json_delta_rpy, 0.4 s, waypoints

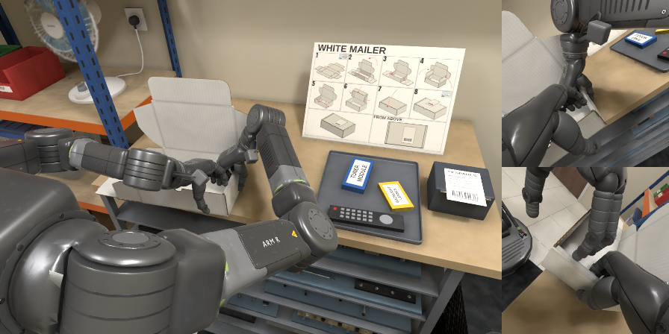R 506 -109 874, 3 -7 -100, -15 99 -7, 3, tips 15 35 124, 18 54 124, 4 53 125, -12 52 121, -28 52 109. L 405 -102 933, 15 -16 -98, -98 7 -16, 73, tips 15 -3 124, 20 -92 125, 4 -90 125, -13 -91 121, -27 -91 109. Base. Camera -97 -415 1470, 72 31 -62, 34 -94 -7

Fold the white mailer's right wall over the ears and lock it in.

{"right": {"position": {"x": 1.2, "y": 0.0, "z": -0.7}, "rotation": {"roll": 0.1, "pitch": 0.0, "yaw": -0.2}, "grip": 0.05, "thumb": {"thumb_x": -0.5, "thumb_y": -1.2, "thumb_z": 0.0}, "index": {"index_x": 0.8, "index_y": 0.4, "index_z": 0.2}, "middle": {"middle_x": 0.9, "middle_y": 0.1, "middle_z": 0.0}, "ring": {"ring_x": -0.1, "ring_y": 1.3, "ring_z": 0.2}, "little": {"little_x": 0.0, "little_y": 1.8, "little_z": 0.0}}, "left": {"position": {"x": 4.1, "y": 33.4, "z": 36.2}, "rotation": {"roll": -0.9, "pitch": 3.7, "yaw": 0.4}, "grip": 0.54, "thumb": {"thumb_x": 1.0, "thumb_y": -17.5, "thumb_z": 0.0}, "index": {"index_x": 0.6, "index_y": 10.4, "index_z": 0.5}, "middle": {"middle_x": 0.0, "middle_y": 5.1, "middle_z": 0.0}, "ring": {"ring_x": 0.0, "ring_y": 4.4, "ring_z": 0.0}, "little": {"little_x": -0.1, "little_y": 2.4, "little_z": 0.2}}, "base": {"forward": -0.1, "left": 0.1, "turn_left": 0.0}}
